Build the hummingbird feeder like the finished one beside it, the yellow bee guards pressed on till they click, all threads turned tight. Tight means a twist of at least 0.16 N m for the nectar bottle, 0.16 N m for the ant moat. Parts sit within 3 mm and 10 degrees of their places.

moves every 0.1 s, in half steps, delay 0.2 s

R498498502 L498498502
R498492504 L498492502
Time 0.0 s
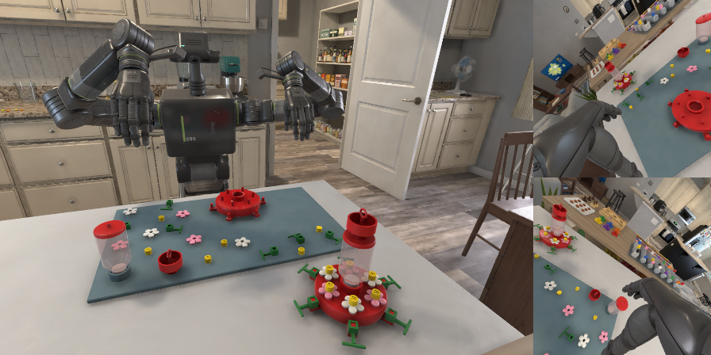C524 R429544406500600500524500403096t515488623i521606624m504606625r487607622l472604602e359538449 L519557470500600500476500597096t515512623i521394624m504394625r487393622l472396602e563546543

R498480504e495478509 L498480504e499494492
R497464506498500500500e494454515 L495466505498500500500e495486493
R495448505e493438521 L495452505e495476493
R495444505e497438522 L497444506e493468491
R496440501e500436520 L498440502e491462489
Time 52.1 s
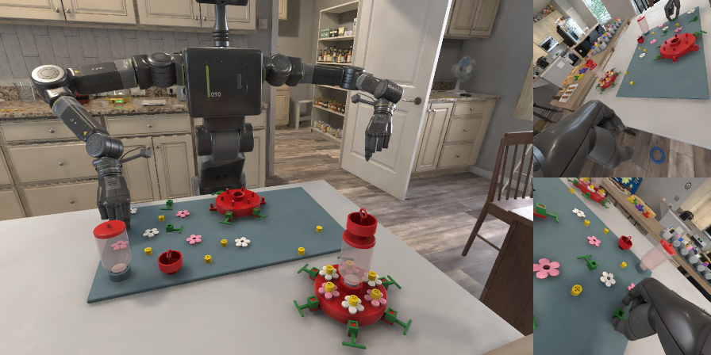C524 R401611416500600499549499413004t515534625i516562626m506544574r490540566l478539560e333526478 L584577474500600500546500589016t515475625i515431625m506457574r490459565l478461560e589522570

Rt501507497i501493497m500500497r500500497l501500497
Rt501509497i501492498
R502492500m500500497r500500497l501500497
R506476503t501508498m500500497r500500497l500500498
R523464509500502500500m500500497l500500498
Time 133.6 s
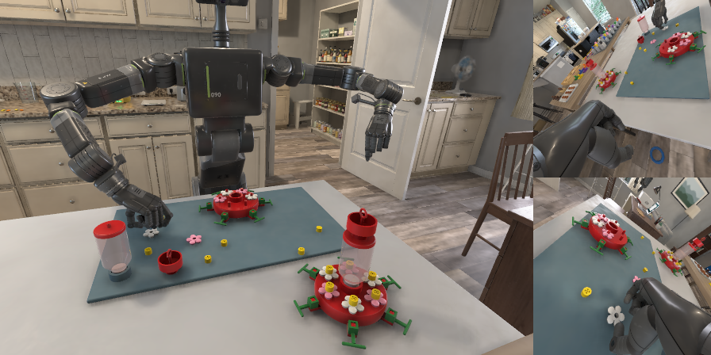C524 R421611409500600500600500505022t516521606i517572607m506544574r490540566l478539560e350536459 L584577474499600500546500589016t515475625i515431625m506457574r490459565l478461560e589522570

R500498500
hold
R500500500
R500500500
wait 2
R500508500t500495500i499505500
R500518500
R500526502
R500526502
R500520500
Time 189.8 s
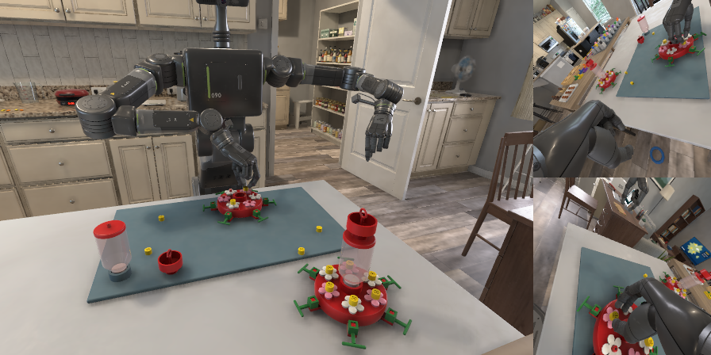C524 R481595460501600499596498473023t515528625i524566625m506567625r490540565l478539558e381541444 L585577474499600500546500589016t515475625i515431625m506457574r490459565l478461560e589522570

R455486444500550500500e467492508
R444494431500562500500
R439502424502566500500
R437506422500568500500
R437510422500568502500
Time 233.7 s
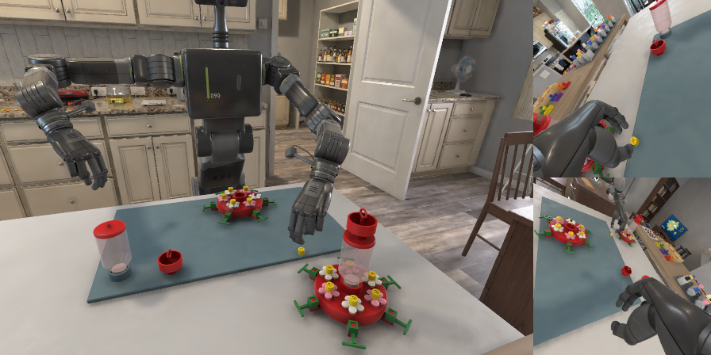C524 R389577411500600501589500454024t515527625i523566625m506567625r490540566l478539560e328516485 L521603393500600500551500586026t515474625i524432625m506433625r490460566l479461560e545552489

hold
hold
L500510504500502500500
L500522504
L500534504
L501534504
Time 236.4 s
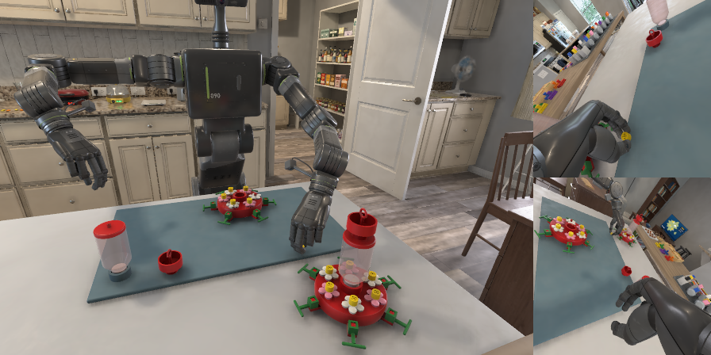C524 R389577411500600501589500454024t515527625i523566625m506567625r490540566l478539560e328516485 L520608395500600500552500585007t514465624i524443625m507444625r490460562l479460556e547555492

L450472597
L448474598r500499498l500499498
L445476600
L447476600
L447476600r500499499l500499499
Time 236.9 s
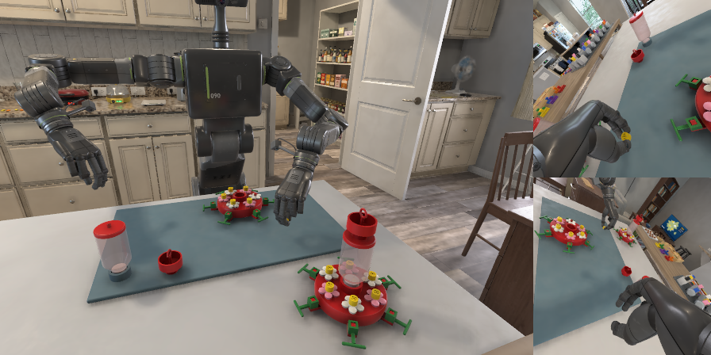C524 R389577411500600501589500454024t515527625i523566625m506567625r490540566l478539560e328516485 L509601416500600500552500585007t514465625i524443625m506444625r490460559l479460553e559560506

L450476599
L450480597e514508530
L450484593
L456492581
L464500566
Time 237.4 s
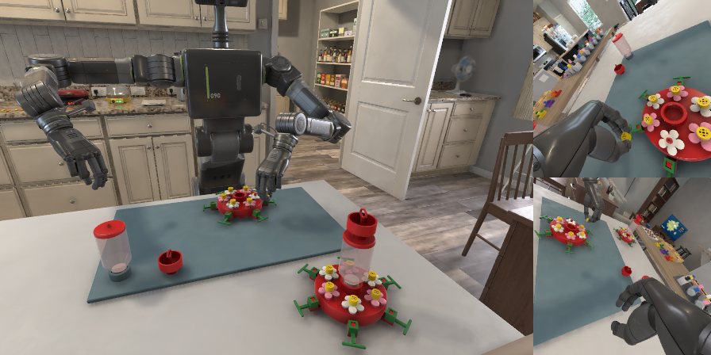C524 R389577411500600501589500454024t515527625i523566625m506567625r490540566l478539560e328515485 L497596439500600500552500585007t514465625i524443625m506444625r490459557l478458552e564563515

L478508544502498500500
L491512523
L499510506
L502506500
hold
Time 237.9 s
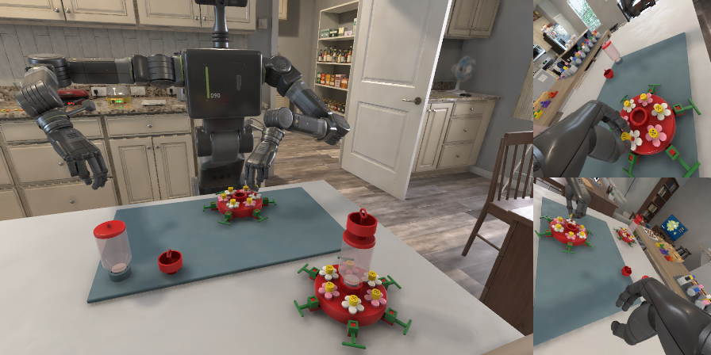C524 R389577411500600501589500454024t515527625i523566625m506567625r490540566l478539560e328515485 L490597451500600500551500586007t514465625i524443625m506444625r490459557l478458552e563566519

hold
L500500502
hold
hold
L502498500
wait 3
L502500500
L502502496
L502504496
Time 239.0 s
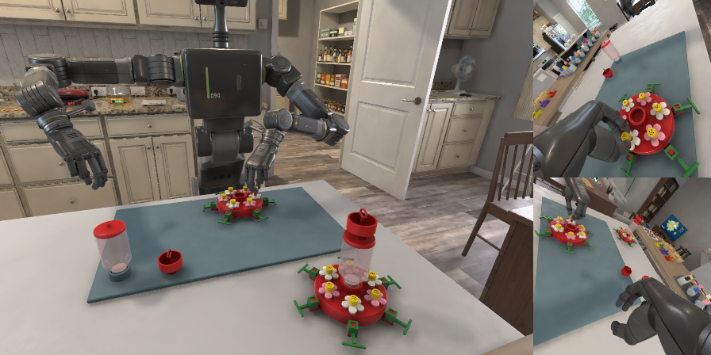C524 R389577411500600501589500454024t515527625i523566625m506567625r490540566l478539560e328515485 L490598451500600501551499586007t514465625i524443625m506444625r490459557l478458552e563567519

L502504498
L502504500
L502504500
L502504502
L502504502
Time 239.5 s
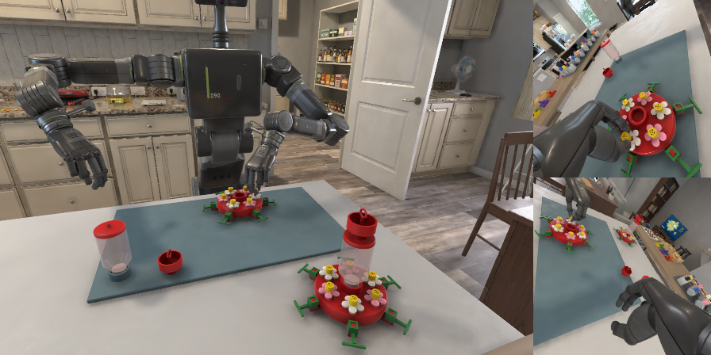C524 R389577411500600501589500454024t515527625i523566625m506567625r490540566l478539560e328515485 L490599450500600501551499586007t514465625i524443625m506444625r490459557l478458552e563567519

L502504502
L502504500
L502506500
L502508500
L502510500
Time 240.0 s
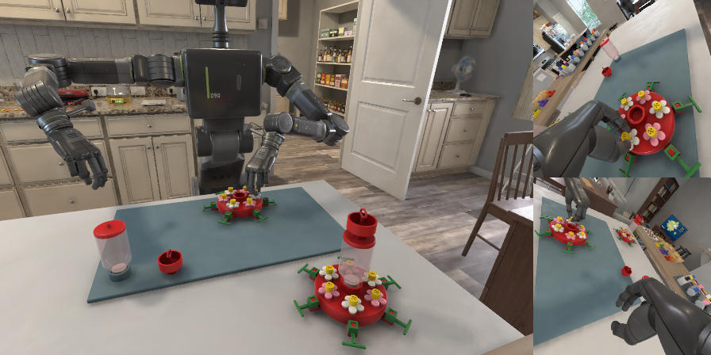C524 R389577411500600501589500454024t515527625i523566625m506567625r490540566l478539560e328515485 L490600451500600501551499586007t514465625i524443625m506444625r490459557l478458552e563567519

L502512500
L502510500
L502498500
hold
L502498500
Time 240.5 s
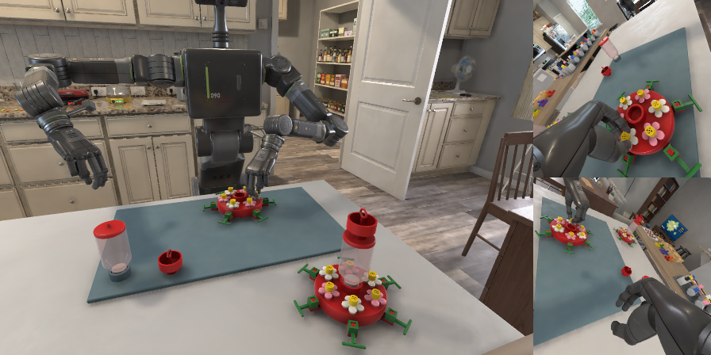C524 R389577412500600501589500454024t515527625i523566625m506567625r490540566l478539560e328515485 L490601450500600500551500586007t514466625i524443625m506445625r490459557l478458552e563568520

hold
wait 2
Lt501495499i499503500m500502500
Lt500501500i500501500m500501500
Li500499500m500499500
Lt500501499i500498499m500498499
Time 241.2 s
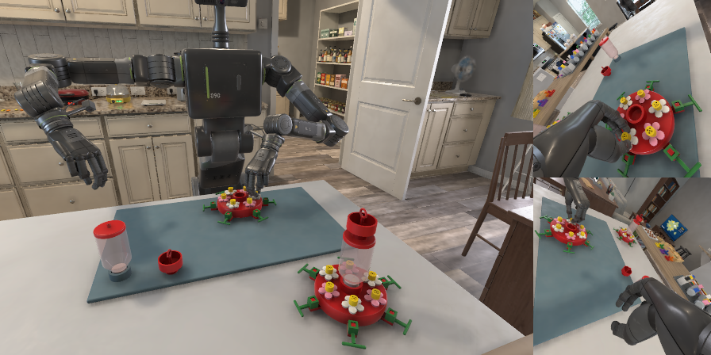C524 R389577411500600501589500454024t515527625i523566625m506567625r490540566l478539560e328515485 L490601450500600501551499586008t514466625i524443626m506444626r490459557l478458552e563568520

Lt500501500i500497500m500497500
Lt500503500i500497500m500497500
Lt500504500i500495500m500494500r500500502l500501501
Lt501502500r500500504l501502505
Li500498500m500496500r500501503
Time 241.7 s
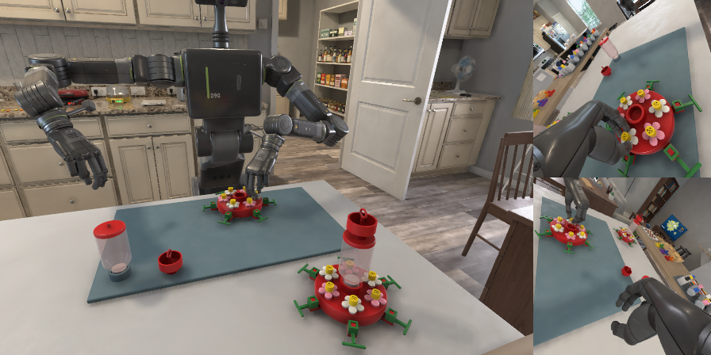C524 R389577411500600501589500454024t515527625i523566625m506567625r490540566l478539560e328515485 L490601450500600501551499586014t514469625i524439626m506441625r490459557l478458552e563568520

Ll500501503
L500494502r500500502l500500502
L500484502498500500500r500500502
L500482502l500500502
Lr500500502l500500502
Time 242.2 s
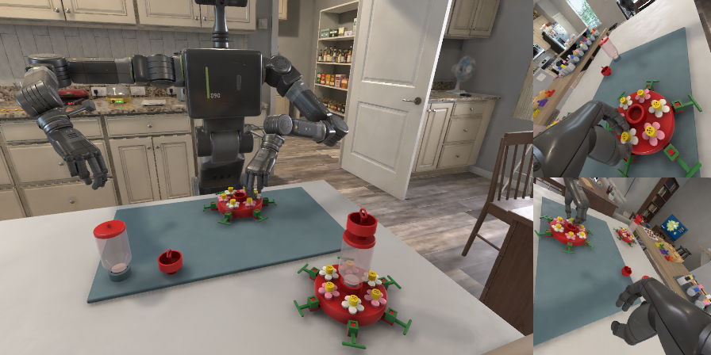C524 R389577411500600501589500454024t515527625i523566625m506567625r490540566l478539560e328515485 L490601451500600501551499586020t515471625i524436625m506436625r490459562l478461557e563568520

L502496502r500500502
Lr500500502
Lr500500502
Lt500496500i500503500m500503500
Lt500494500i500505500m500505500
Lt500494500i500505500m500505500
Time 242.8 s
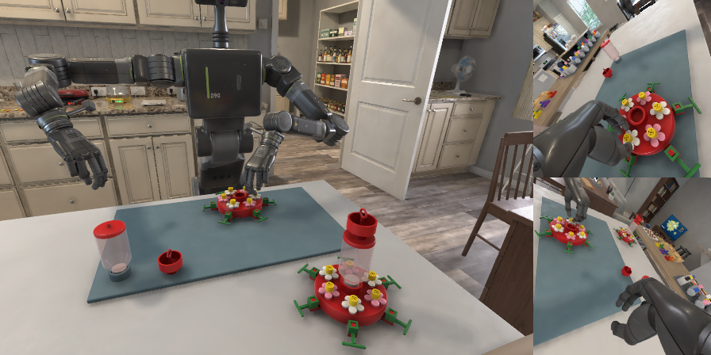C524 R389577411500600501589500454024t515527625i523566625m506567625r490540566l478539560e328515485 L490599451500600500551500586018t515470625i524437625m506437625r490459566l478461559e563567519

Lt500494500i500506500m500505500
Lt500495500i500506500m500505500
Lt500499500i499506500m500505500
Li499506500m500505500
L502504502t500494498i499502499m500502499
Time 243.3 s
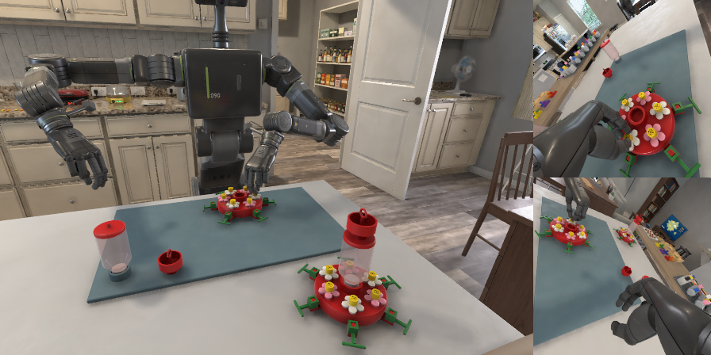C524 R389577411500600501589500454024t515527625i523566625m506567625r490540566l478539560e328515485 L490599451500600500551500586004t515463625i524445626m506444626r490459566l478461559e563567519

L502508502t501490497i499503498m500502498r500500498l501500499
L503514504t501489497i499503498m500503498r500500497l501500497
L505518505t501491497i500501498m500503498
L507526505t501491497i500501498m500504498r500500497l500500498
L507532505t501490497r500500497l500500498
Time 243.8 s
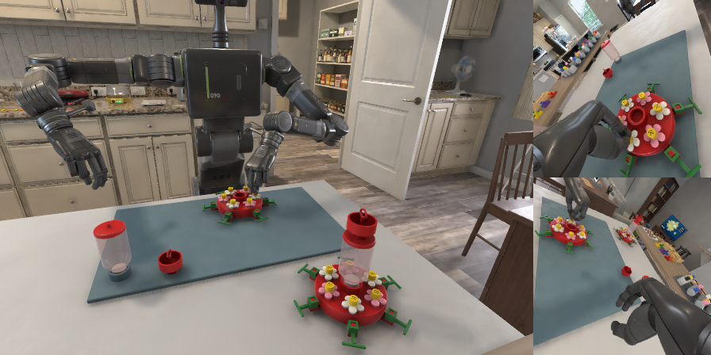C524 R389577412500600501589500454024t515527625i523566625m506567625r490540566l478539560e328515485 L490599451500600499551501586000t515459624i523450626m506445625r490459563l479460557e563568520

L507530505502500500500t502490496i499504498m499506497l500500498
L505530505t502489496r500500497l500499498
hold
Lr500499497l500499498
hold
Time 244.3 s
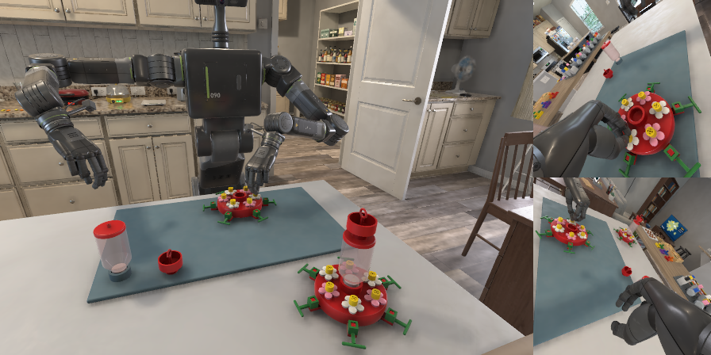C524 R389577412500600500589500454024t515527625i523566625m506567625r490540566l478539560e328515485 L490599451499600498551502586000t514457623i524448625m506444625r491459559l479460554e563568521

hold
R514496482500498500500t500495500i500506500m500505500 L504512502502500500500t502492497i499503498m500505497l500500499
R526494465500496500500t500489500i500511500m500511500 L502498502500500500500t502501500i500496500m501499499r499501502l500500502
R546488441500492500500t500484500i500515500m500515500 L500492500t501512502i501489501m501492500r499501506l501502506
R557486426500490502500t500483500i500517500m500517500 L500484500t501516502i500487501m500490500l500502506
R567482414500488502500t500486500i500513500m500513500 L502470502t500515501i500489500l500500503
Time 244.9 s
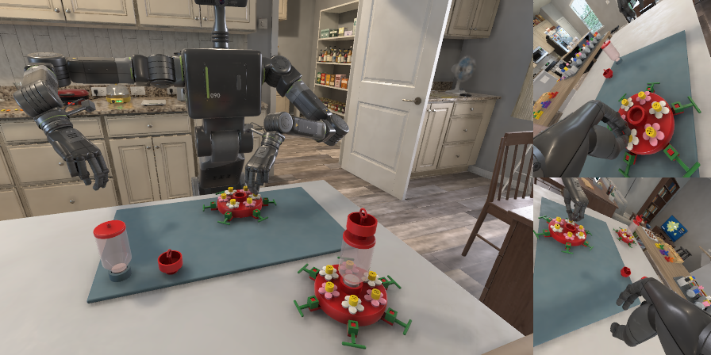C524 R392576407501600501590500456040t515520625i523574625m506574625r490540566l478539560e331513479 L490599451499600498551502586000t515457623i524446625m506443625r490459559l478459554e563568521

R572482404498486500500e585474400 L510454503t500507500i499495500r500500502l500500502
R575482402498486500500 L537448509m500499500r500500502
R575484402498486500500 L568448517r500500502
R572488410500488500500 L596458526500498500500
R562496423498488500500 L607466529
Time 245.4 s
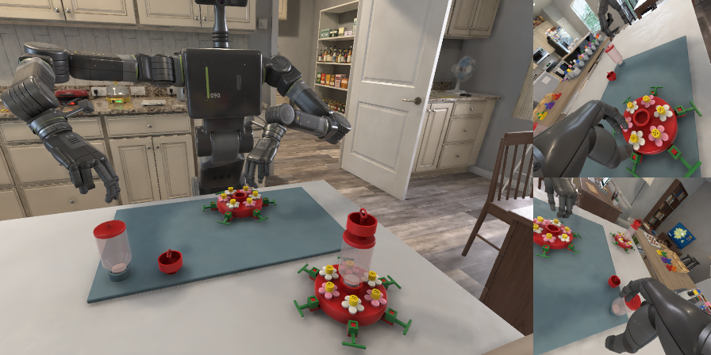C524 R408573385500600501594500466072t515503625i523590625m506590625r490540566l478539560e352509455 L494591452499600498551502586025t515473624i523433625m506433625r490460565l478461559e568562522

R543508445 L613474532
R522520470 L611476530502498500500
R507518489 L613476530
R500508498 L611478530502498500500
L613480530
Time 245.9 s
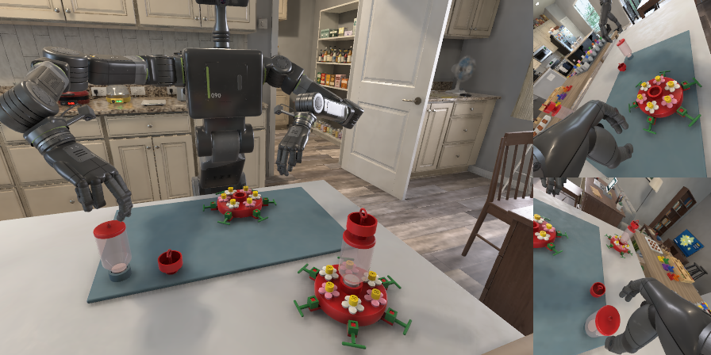C524 R419575370500600501596500472072t515503625i523590625m506590625r490540566l478539560e368513445 L520583458499600498550502587025t515473624i523433625m506433625r490460566l478461559e583549541

L613478530500496500500
L613478528
L613478528
R500500502 L613478530502498500500
L613478530
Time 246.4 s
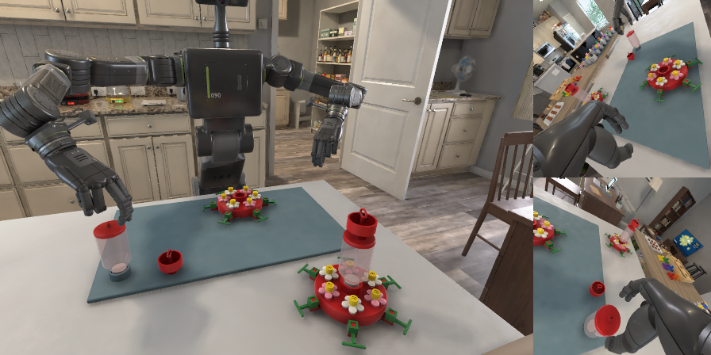C524 R419575370500600500596500472072t515503625i523590625m506590625r490540566l478539560e368514445 L548578465499600498548502588025t515473624i523433625m506433625r490460566l478461559e589534560

R500498502 L613480530502498498500
L609484530
L600490526500498498500
L582498522500498500500
L553512515
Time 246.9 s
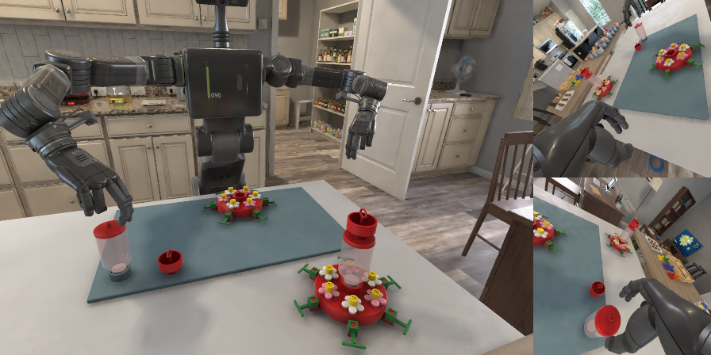C524 R419576370500600500596500472072t515503625i523590625m506590625r490540566l478539560e368514445 L575574472500600500547501588025t515473624i523433625m506433625r490460566l478461559e589523569

L525520509
L507518505
hold
hold
hold
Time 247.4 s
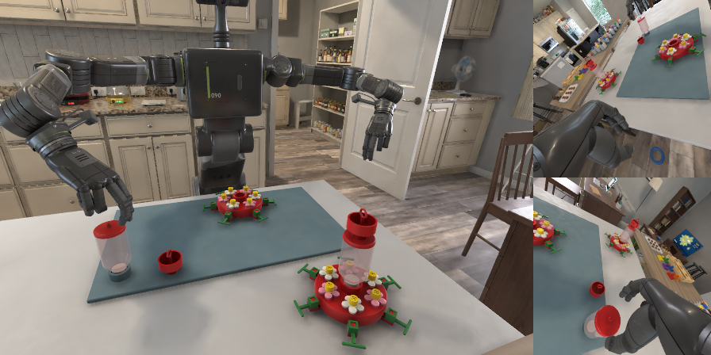C524 R419576370500600500596500472072t515503625i523590625m506590625r490540566l478539560e368514445 L585577474499600500546501589025t515473624i523433625m506433625r490460566l478461559e589522570

hold
hold
R496500501 L496498500
L494498499
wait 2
R498498502
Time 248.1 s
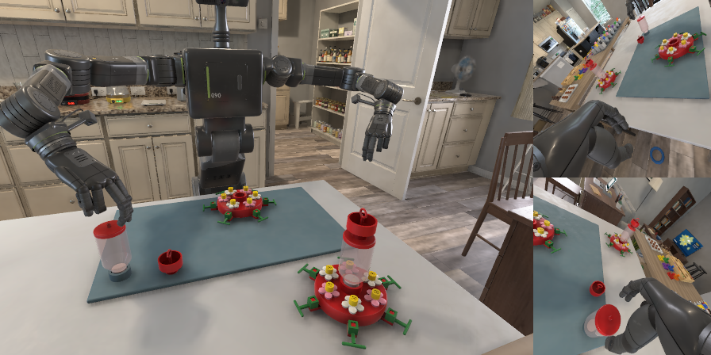C524 R419576370500600500596500472072t515503625i523590625m506590625r490540566l478539560e368514445 L584577474499600500546501589025t515473624i523433625m506433625r490460566l478461559e589522570

hold
R498506504500498500500 Lt500495500i500505500m500505500
R497520506e502502498
R499532506 Li500505500m500505500
R499538506 Lt500496500i500505500m500505500
R500534504 Li500505500m500505500
R498526502 Lt500496500i500504500
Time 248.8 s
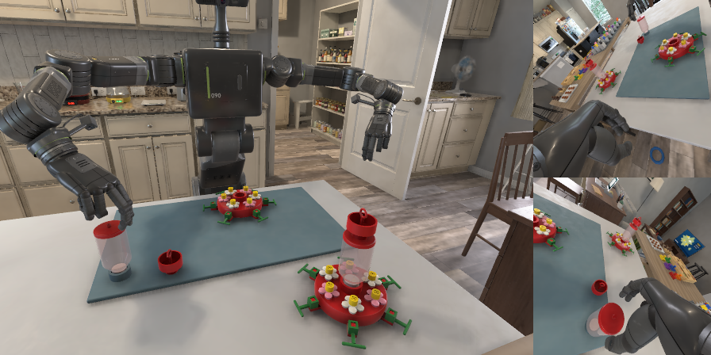C524 R419580371500600500596500473072t515503625i523590625m506590625r490540566l478539560e369515444 L584577474499600500546501589015t515468624i523439626m506439625r490460566l478461559e589522570

R498512500 Lt500496500
R498504502 Lt500497499i500503499m500502499
Lt500499500i500501500m500501500
Lt500498499i500502499
Lt500493498i499503499m500503499r500500498l501500498
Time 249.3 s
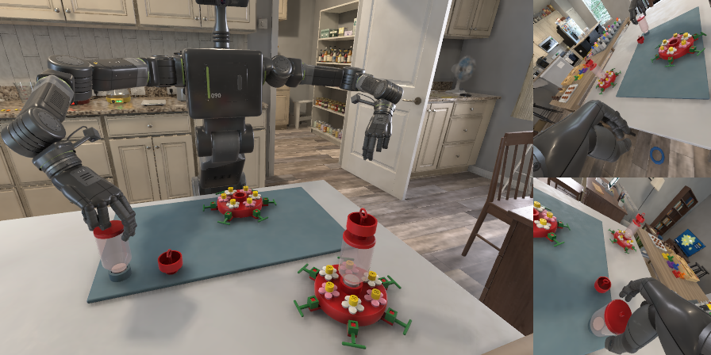C524 R419585371500600500596500473072t515503625i523590625m506590625r490540566l478539560e369517444 L584577474499600500546501589004t516463624i524444625m506444625r490460566l478461559e589522570

Rt500501500i500497500m500497500 Lt499500500i500499500m500499500r500500501l501500500
Rt500504500i500495500m500495500 Lt500499500i500501500m500501499r501500500
Rm500495500 Lt500503502i501498501m500498501r500500501l500500501
Rt500503500i500495500m500495500 Lt500502501
Rt500503500i500495500m500495500
Rt500503500i500495500m500495500 Li500499500
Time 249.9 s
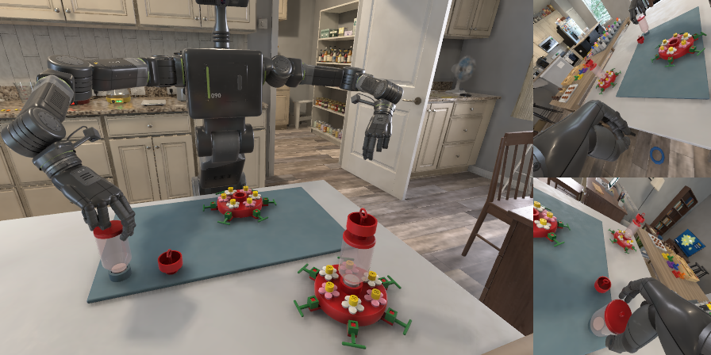C524 R419585371500600500596500473064t515506625i523585625m506585625r490540566l478539560e369517444 L584577474499600500546501589002t515461624i524445625m506444625r490460566l479461559e589522570

Rt500504500i500495500m500495500
Ri500495500m500495500
Rt500499500i501500500m500495500
Rt500504500i500499500m500499500l500500499
Rt500512499i500496499m500497499r500500497l500500498
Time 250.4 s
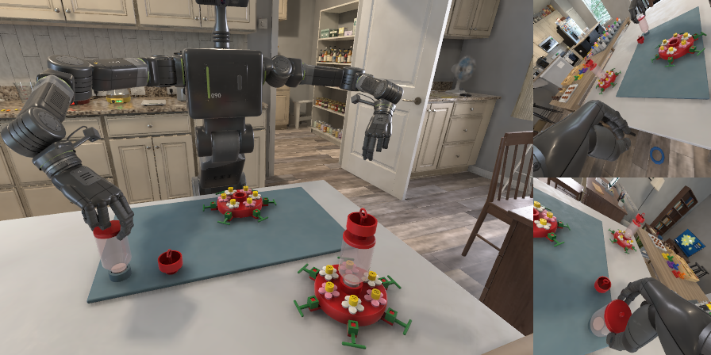C524 R419585371500600500596500473055t515508625i524579626m506578626r490540566l478539560e369517444 L584577474499600500546501589004t515462624i524444625m506444625r490460566l479461559e589522570

Rt501519498i499492499m500494498l501500497
R500496502t501518498i499492499m500492498r500500497
R500482502t501519498i499489499m500490498r500500497l501501497
R500466502500498500500t501518498r500500497
R505452509500492500500r500500497l500500498
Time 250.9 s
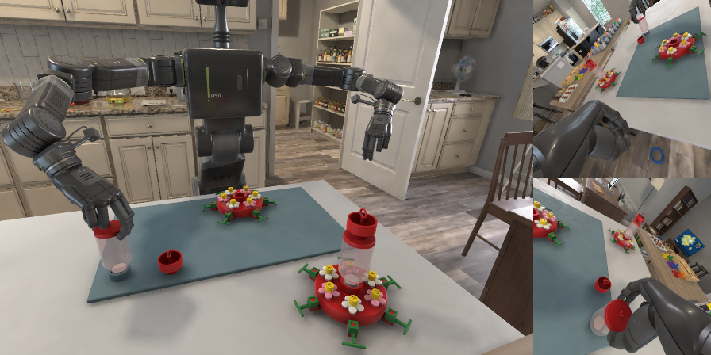C524 R419584371500600500596500473052t515511624i524578625m506578625r490540562l479540556e369517444 L584577474499600500546501589004t515462624i524444625m506444625r490460566l479461559e589522570

R513448522500484500500r500500497l500500498
R529452544500466500500
R544464564500450500500r500501497l500501498e502480500
R557476578500440500500e511482495
R562484584500436500500
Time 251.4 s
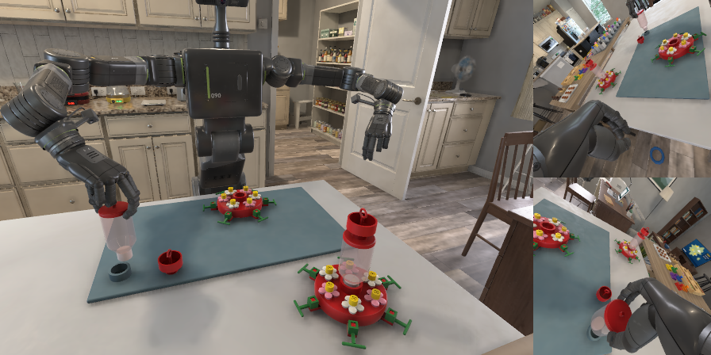C524 R424574378500600500600500493052t515511624i524578625m506577625r491541558l479540553e368512445 L584577474499600500546501589004t515462624i524444625m506444625r490460566l479461559e589523570

R564486586502434500500r499501499l500501498 L500496502
R564488588502432500500
R564490586502432500500e536496486
R562490586500434498500r500501499e538494485
R564488586500434498500e544488485
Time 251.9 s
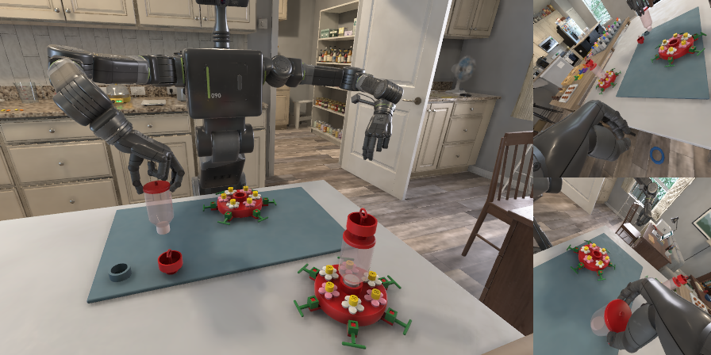C524 R440571398499600500588501547052t515511624i524578625m506577625r490542556l478542551e373511443 L584577474499600500546501589004t515462624i524444625m506444625r490460566l479461559e589522570

R564488588500434500500
R564488588500434500500
R562490586502434500500
R562490586502434500500e570492487
R562488586502434500500
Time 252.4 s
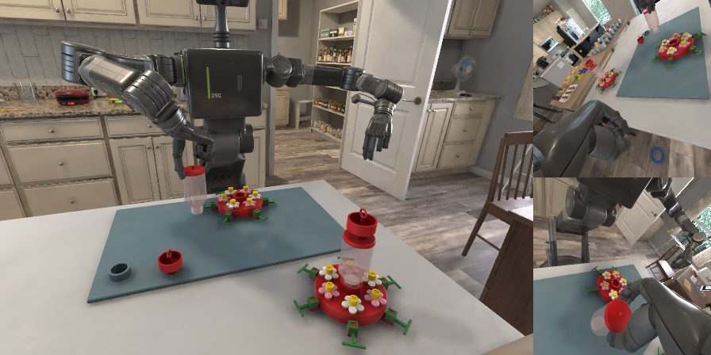C524 R456569419500600499550501586052t515511624i524578625m506577625r490543556l478542550e385509439 L584577474499600500546501589004t515462624i524444625m506444625r490460566l479461559e589522570

R562488588500434500500
R562492588500434500500
R558494582500438500500e587496499
R551498573502444500500e580494504
R539506557502458498500e568498504
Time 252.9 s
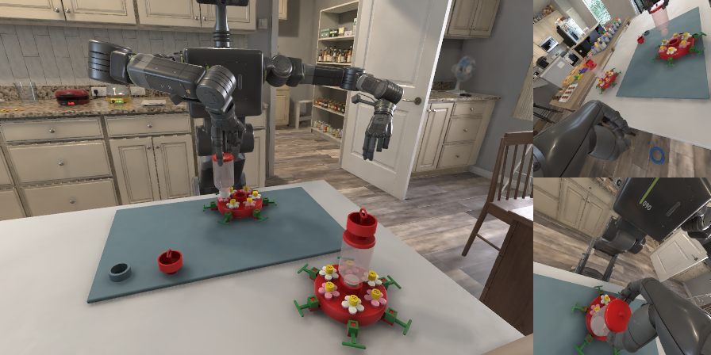C524 R471567440499600499497501600052t515511624i524578625m506577625r490543556l478542550e404508437 L585577474499600500546501589004t515463624i524444625m506444625r490460566l479461559e589522570

R527510542500474498500e548502504
R513514524500488500500e524508503
R503512510500496500500
R498506502
R498504500
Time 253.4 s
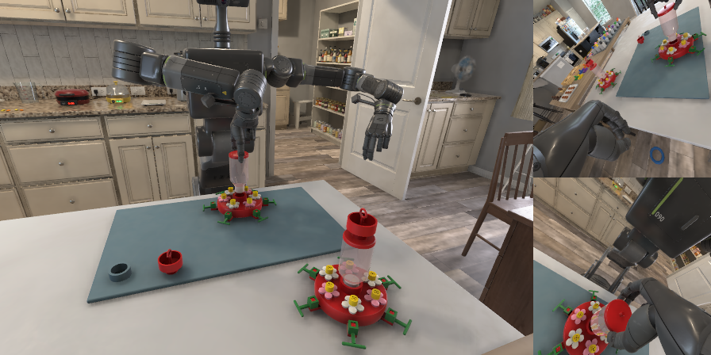C524 R478570449500600500475500597052t515511624i524578625m506577625r490543556l478542550e414508438 L584577474499600500546501589004t515463624i524444625m506444625r490460566l479461559e589522570

L498498502
hold
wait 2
R496500500
R496502500
R496504500
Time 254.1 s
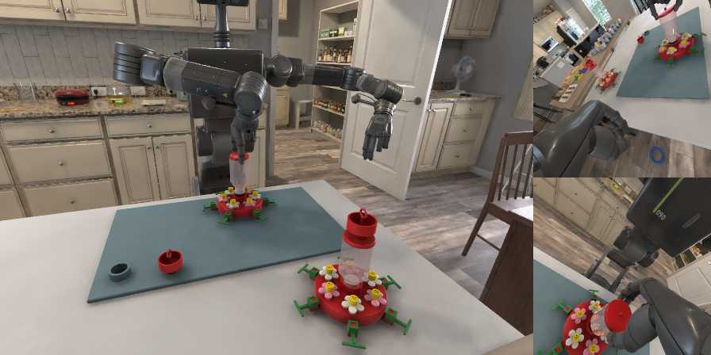C524 R478571449500600500476500597052t515511624i524578625m506577625r490543556l478542550e414509438 L584577474499600500546501589004t515463624i524444625m506444625r490460566l479461559e589522570

R496506500
R498510500
R498512502
R498512502
R498510502
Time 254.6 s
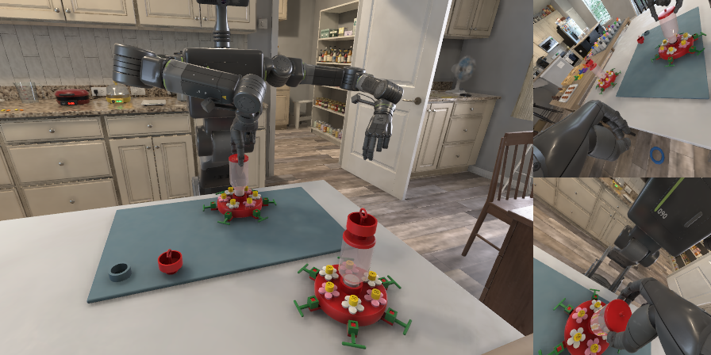C524 R478573448500600500476500597052t515511624i524578625m506577625r490543556l478542550e414510438 L584577474499600500546501589004t515463624i524444625m506444625r490460566l479461559e589522570

R498498502
R498496500
hold
hold
hold
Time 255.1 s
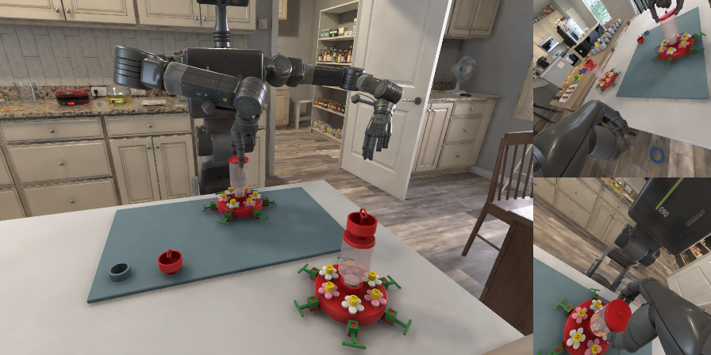C524 R478574449500600500476500597052t515511624i524578625m506577625r490543556l478542550e414511438 L584577474499600500546501589004t515463624i524444625m506444625r490460566l479461559e589522570

hold
Rt500520497m500490497
R496500500500504500500t501528495i499486497m500486496
R496504500500510500500i499485497
R498506500500522500500t501528495
R498508500498534500500t502528495
R498506498498556500500t503528495
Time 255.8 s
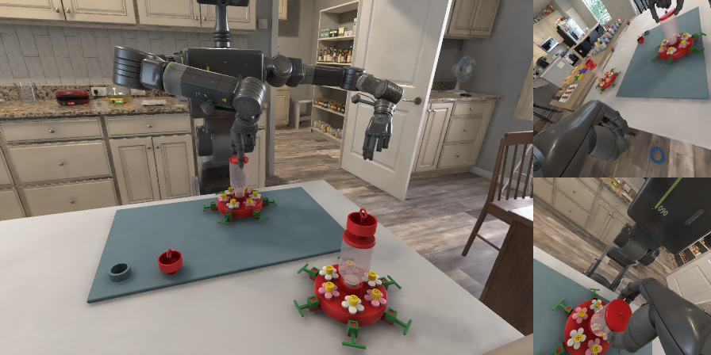C524 R478574449500600500480500598051t514511624i524577625m506577625r490543556l478542550e413511438 L584577474499600500546501589004t515463624i524444625m506444625r490460566l479461559e589522570

R498506498500578500500
R500506498500594500500
R500506498500602498500
R498504498498604498500
R498506498500604500500
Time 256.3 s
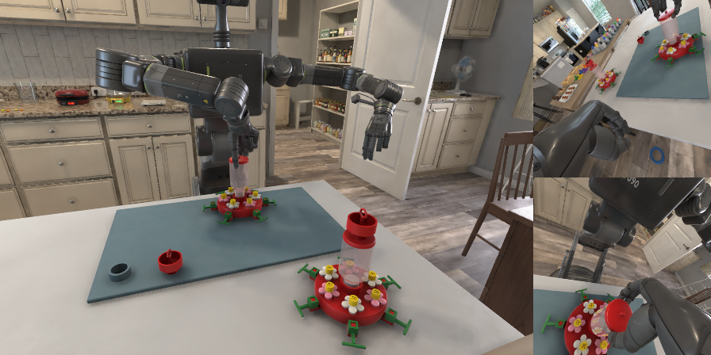C524 R478574449499600500536501593051t514511624i524577625m506577625r490543556l478542550e397512437 L584577474499600500546501589004t515463624i524444625m506444625r490460566l479461559e589522570

R498506498500604500500
R499504496500606500500
R499506496496602498500
R495508493484582496500t503529495
R491508493478570499500
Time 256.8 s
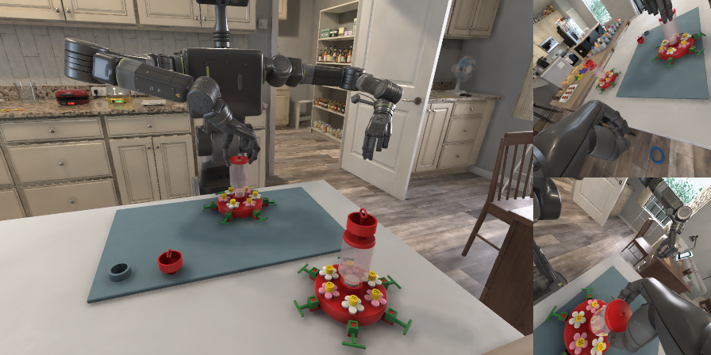C524 R478574448499600500594501533051t515511624i524577625m506576625r490543556l478542550e382502441 L584577474499600500546501589004t515463624i524444625m506444625r490460566l479461559e589522570

R491506495488584502500
R497506496506616499500
R499504496517638490500
R498506498513634490500
R500506498505618495500
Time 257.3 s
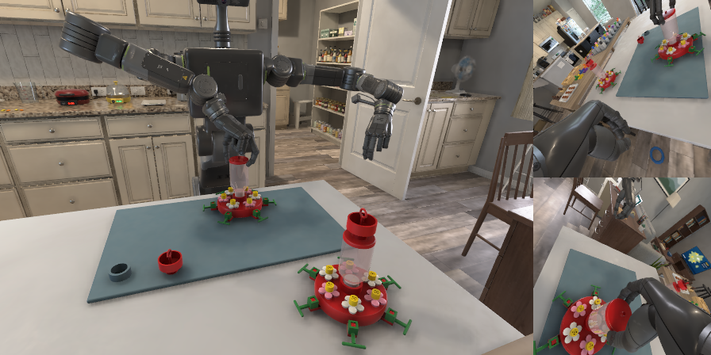C524 R478574447497600496591501458051t516511624i524577625m506577625r490543556l478542550e386499441 L585577474499600500546501589004t515463624i524444625m506444625r490460566l479461559e589522570

R500506500500608500500
R500506500500606502500
R498506500500606502500
R498506500500604502500
R496506500500606500500
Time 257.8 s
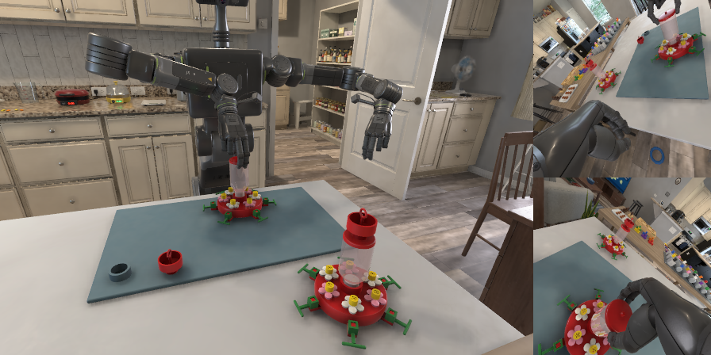C524 R478574447500600501518501402051t514511624i524577625m506577625r490543556l478542550e406507438 L584577474499600499546501589004t515463624i524444625m506444625r490460566l479461559e589522570

R498506500500606500500
R498506500500606500500t505529495
R498506500500584502500
R498506500500546502500
hold
